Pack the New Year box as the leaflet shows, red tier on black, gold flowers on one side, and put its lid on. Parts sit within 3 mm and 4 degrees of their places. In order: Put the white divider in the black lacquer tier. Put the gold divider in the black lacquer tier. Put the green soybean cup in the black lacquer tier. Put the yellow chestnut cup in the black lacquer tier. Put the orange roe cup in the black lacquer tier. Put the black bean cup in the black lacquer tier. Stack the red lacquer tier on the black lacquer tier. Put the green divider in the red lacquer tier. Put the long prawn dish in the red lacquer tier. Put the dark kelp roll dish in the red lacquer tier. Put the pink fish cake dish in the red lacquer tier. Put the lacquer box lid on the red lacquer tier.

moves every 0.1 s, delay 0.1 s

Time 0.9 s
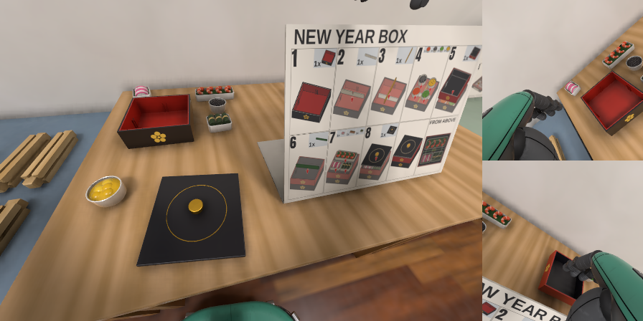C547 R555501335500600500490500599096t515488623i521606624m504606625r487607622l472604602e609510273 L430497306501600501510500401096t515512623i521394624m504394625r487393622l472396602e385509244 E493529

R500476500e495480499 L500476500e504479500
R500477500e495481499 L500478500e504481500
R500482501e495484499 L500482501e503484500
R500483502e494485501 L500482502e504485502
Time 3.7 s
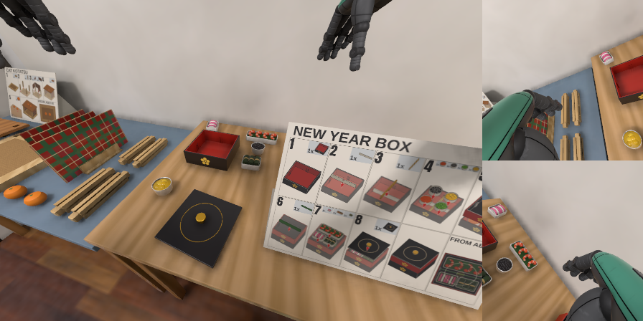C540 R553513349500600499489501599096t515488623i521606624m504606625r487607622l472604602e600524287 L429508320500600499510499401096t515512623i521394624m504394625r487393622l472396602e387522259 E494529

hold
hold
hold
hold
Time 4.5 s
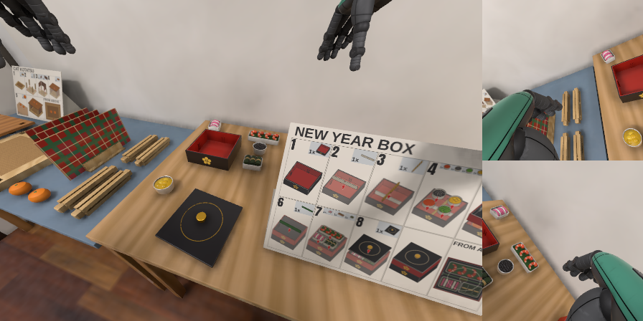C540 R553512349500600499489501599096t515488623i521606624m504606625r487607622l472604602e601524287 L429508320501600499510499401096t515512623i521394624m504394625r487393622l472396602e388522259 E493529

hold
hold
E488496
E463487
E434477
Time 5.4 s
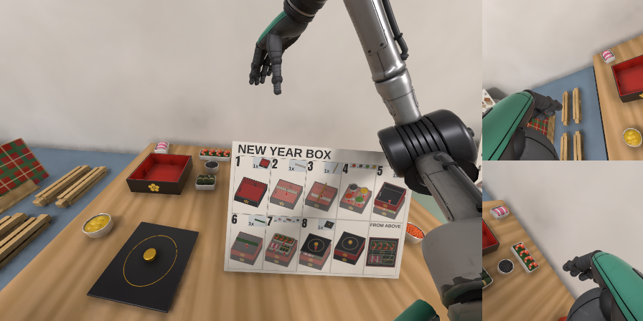C532 R510515358500600499457501590096t515488623i521606624m504606625r487607622l472604602e576527315 L402511290501600500543499410096t515512623i521394624m504394625r487393622l472396602e384525218 E474523

hold
hold
hold
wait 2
R509505501t500504501i500497501m500496500r500496500l500497502e511501497
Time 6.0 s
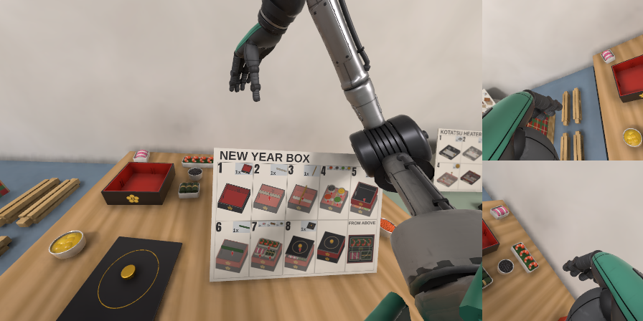C532 R505515358500600499454501589096t515488623i521606624m504606625r487607622l472604602e573527318 L400511286501600500546499411096t515512623i521394624m504394625r487393622l472396602e385525214 E472522

R519511502t500509501i500491501m500491500r500491500l500493504e526504492
R534518505t500511501i500489501m500488500r500488500l500491504e538509487
R543523506501499500500t500513500i500488500m500488500r500488500l501491504
R549526507t500512500i500489500m500488500r500488500l501492503
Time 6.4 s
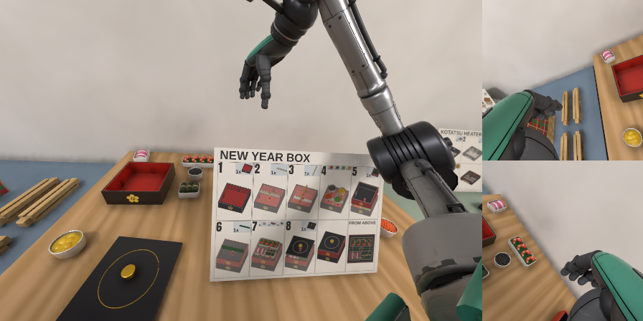C532 R517522360500600500454500589078t515500624i521593626m504594625r488594622l472595607e586530313 L400511286501600500546499411096t515512623i521394624m504394625r487393622l472396602e385525214 E472522

R550528507500499500500t500512500i500489500m500488500r500488500l500491502
R551528507500499500500t500514500i500489500m500488500r500488500l500487501
R551529507t500512500i500489500m500488500r500488500l500487500
R551528507501499500500t500510500i500488500m500488500r500488500l500488500
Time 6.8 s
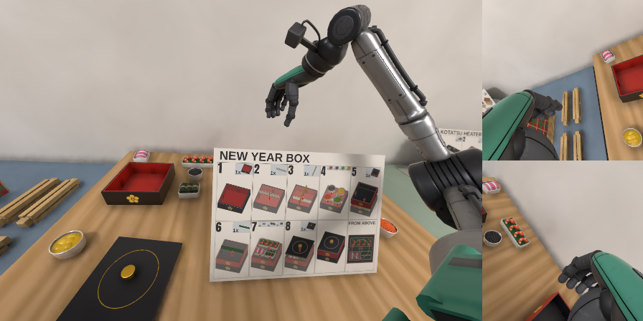C532 R537533363500600500452500588047t515516624i521579626m504578625r488578622l473580609e604535301 L400511286501600500546499411096t515512623i521394624m504394625r487393622l472396602e385525214 E472522

R551528507501499500500t500509500i500488500m500488500r500488500l500488500
R550527506501499500500t500509500i500494500m500495500r500495500l500495500
R550528507500499500500t500503500i500494500m500495500r500495500l500495500
R550528507500499500500t500503500m500497500l500498500
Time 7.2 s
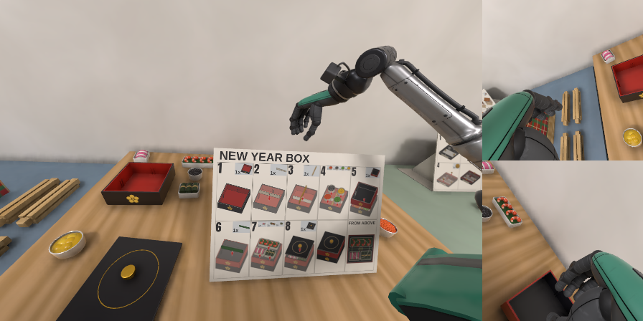C532 R557545366500600501451499587027t515526624i521568626m504568625r488568622l472570609e617533285 L400511286501600500546499411096t515512623i521394624m504394625r487393622l472396602e385525214 E472522

R551529507501499500500t500502499i500497499m500498499
R551528507t501509498i500495499m500497499
R551528507501499500500t500501500i500499500m500499500
R551528507t500504499i500498499m500499500
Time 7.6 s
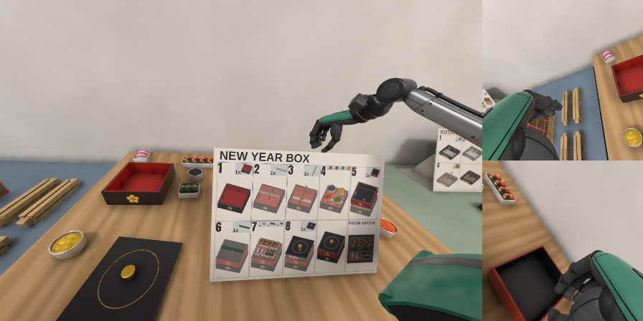C532 R577556368500600502450498586018t516531623i521563625m504565625r488566622l472568609e622528272 L400511286501600500546499411096t515512623i521394624m504394625r487393622l472396602e385525214 E472522

R551529507t499497501i500502500m500501500
R551528508501499500500
R550528507
R550528507501499500500
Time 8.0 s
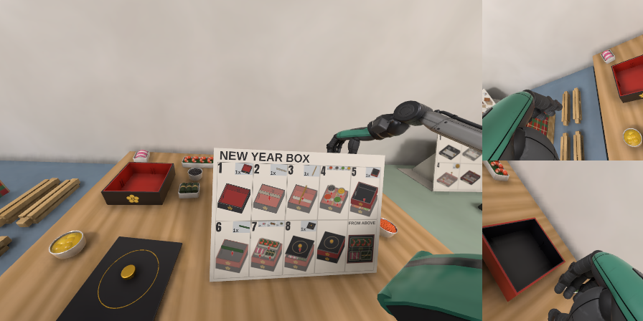C532 R597568371499600503448497586021t515529624i521565625m504565625r488566622l472568609e623528268 L400511286501600500546499411096t515512623i521394624m504394625r487393622l472396602e385525214 E472522

R551529507
R551529507
R550529507501499499500
R548527507
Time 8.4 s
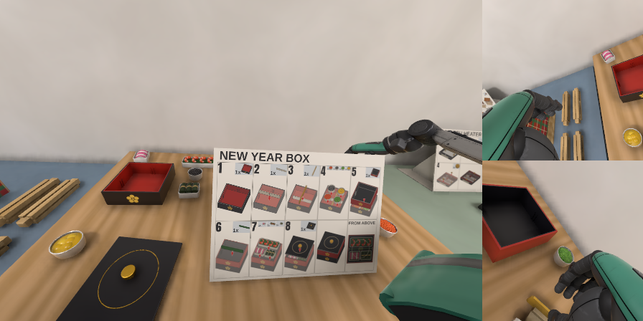C532 R615578374499600503448497585022t515528624i521565625m504566625r488566622l472568609e623529269 L400511286501600500546499411096t515512623i521394624m504394625r487393622l472396602e385525214 E472522

R545525506
R535520505
R524514503500499500500
R511506501
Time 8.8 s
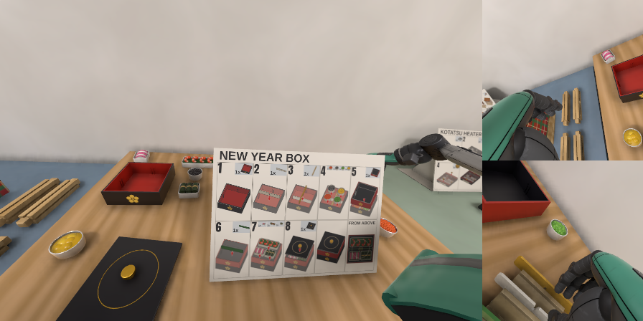C532 R631587376499600504447496585022t515528624i521565625m504566625r488566622l472568609e621533275 L400511286501600500546499411096t515512623i521394624m504394625r487393622l472396602e385525214 E472522

R504501500
hold
hold
R500500500
R499505499
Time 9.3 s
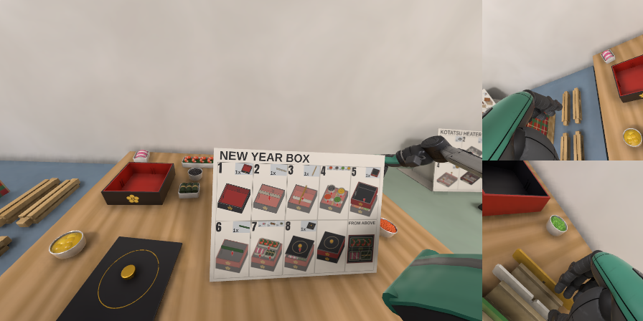C532 R633588376499600504446496584022t515528624i521565625m504566625r488566622l472568609e620534278 L400511286501600500546499411096t515512623i521394624m504394625r487393622l472396602e385525214 E472522

R498515498501500500500
R498522497t500501500r500497500l500497500
R499523498t500505499i500499500
R500517499t500502500m500499500l500498500
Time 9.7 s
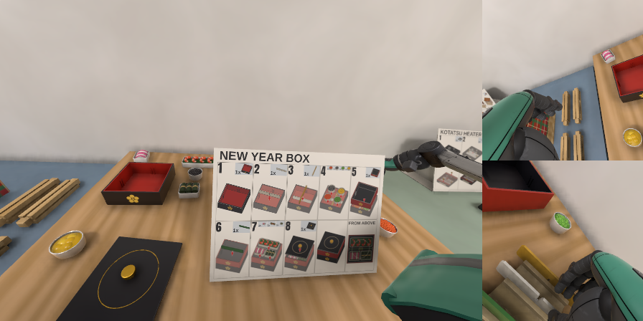C532 R632594375499600505446495584021t515529624i521565625m504566625r488564622l472566609e620534277 L400511286501600500546499411096t515512623i521394624m504394625r487393622l472396602e385525214 E472522

R500509500t500502499i500499500m500500501l500499500
R500502500t501507498i500497499m500498500
Rt500499500i500501500m500500501
Rt500502500i500499500m500499500r500497500l500497500
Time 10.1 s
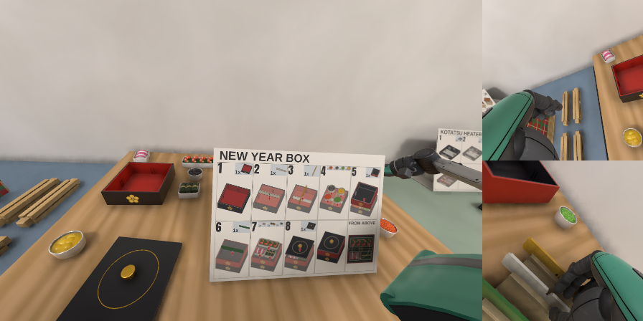C532 R632598375499600505446495584016t515533623i521563625m504565625r488563622l472565609e620535277 L400511286501600500546499411096t515512623i521394624m504394625r487393622l472396602e385525214 E472522

Rt499497502i500501501m500498500l500498500
Rt500501501i500497501m500494500r500495500l500495500
Rt500502501i500496501r500495500l500495500
Rt500505500i500495500m500495500r500495500l500495500
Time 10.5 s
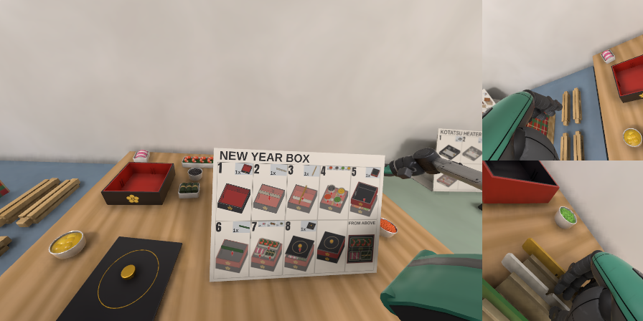C532 R632598375499600505446495584014t515533624i521562626m504561626r488559622l472561609e620535278 L400511286501600500546499411096t515512623i521394624m504394625r487393622l472396602e385525214 E472522

Rt500505500i500493500m500494500r500494500l500495500
Rt500505500i500493500m500494500r500495500l500495500
Rt500505500i500493500m500494500
Rt500502499i500497499m500499499r500497500l501496500
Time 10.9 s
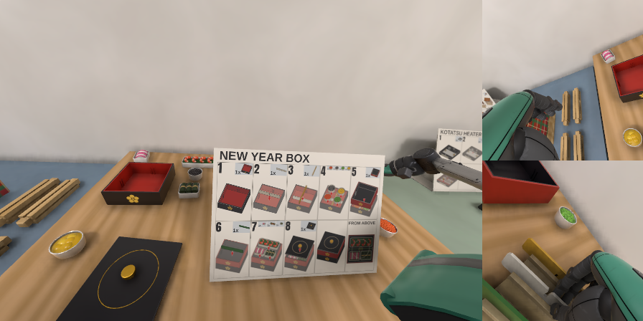C532 R632598375499600505446495584002t515538625i521555627m504554626r488552622l472554609e620535278 L400511286501600500546499411096t515512623i521394624m504394625r487393622l472396602e385525214 E472522

Rt501509496i500494497m500499498r500497500l500496500
Rt501515494i499491496m500498498
Rt502519493i499492496m500497499
Ri499493496m500497499
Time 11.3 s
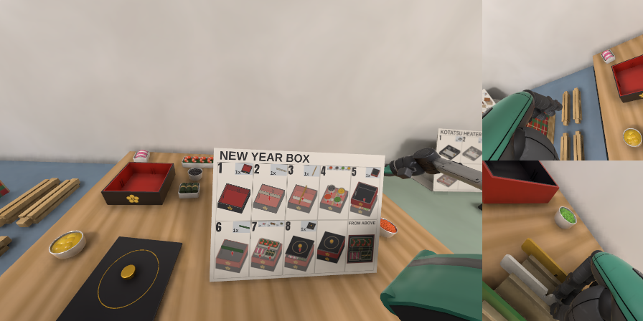C532 R632598375499600505446495584000t515538624i521552626m504552624r487549622l472550609e620535278 L400511286501600500546499411096t515512623i521394624m504394625r487393622l472396602e385525214 E472522

Rt502520493i500492496m500497499r500497499l501499500
Rt501518493
hold
Rt501517494i498489496m501496498r501496498
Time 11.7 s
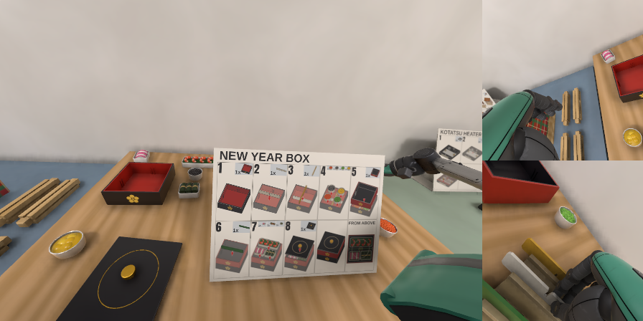C532 R632598375499600505446495584000t516540624i522554626m504552625r487549622l473549609e620535278 L400511286501600500546499411096t515512623i521394624m504394625r487393622l472396602e385525214 E472522

R500498500
R500489500
R500479500
R500475500
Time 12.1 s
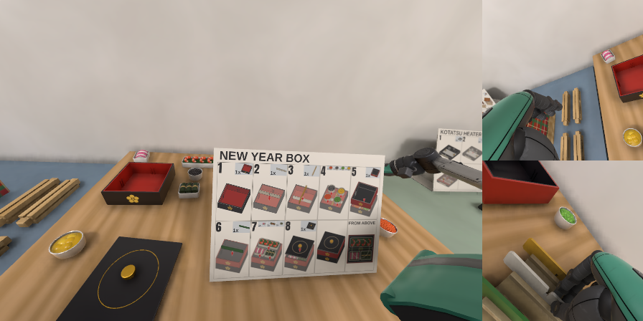C532 R632595375499600505446495584000t516540624i520555626m505552625r487549622l473549609e620534277 L400511286501600500546499411096t515512623i521394624m504394625r487393622l472396602e385525214 E472522

R500477499500500501500t500516494i500487495
R499486499
R500494500
hold
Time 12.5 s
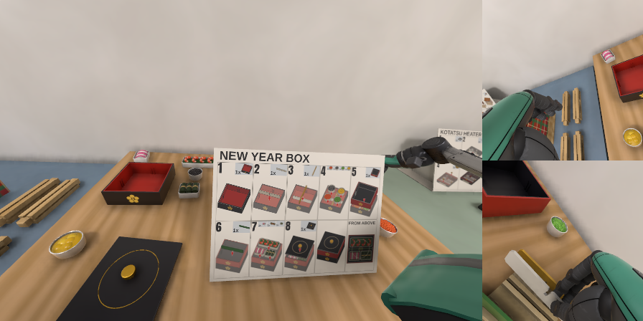C532 R632588375499600505446495584000t516540624i522555626m505552624r487548622l473549609e621533276 L400511286501600500546499411096t515512623i521394624m504394625r487393622l472396602e385525214 E472522

hold
hold
R500489500
R500479500
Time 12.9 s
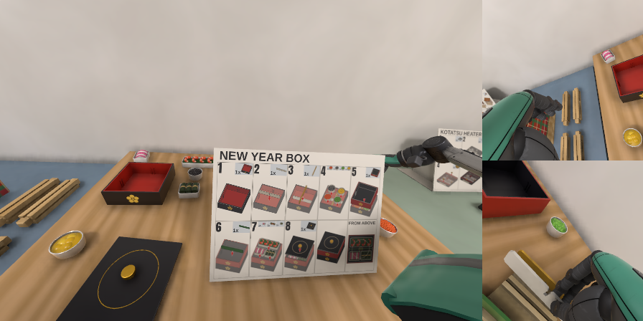C532 R632588375498600505446495584000t516540624i522555626m505552624r487548622l473549609e621533276 L400511286501600500546499411096t515512623i521394624m504394625r487393622l472396602e385525214 E472522

R500473499
R500477499
R500485499
hold
